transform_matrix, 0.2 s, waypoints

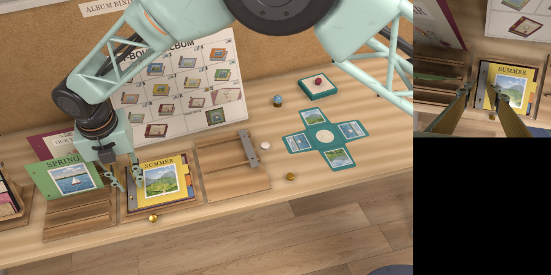R 834 -489 41, 0 0 -100, -100 -1 0, 34. Base. Camera 634 46 778, -5 -65 -76, -98 19 -11
matrix: 0.011 -1.000 0.003 0.834 -1.000 -0.011 -0.001 -0.489 0.001 -0.003 -1.000 0.041; gripper: 0.034
base: 0.000 0.000 0.000

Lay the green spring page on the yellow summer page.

matrix: 0.015 -1.000 0.006 0.834 -1.000 -0.015 -0.005 -0.489 0.005 -0.006 -1.000 0.050
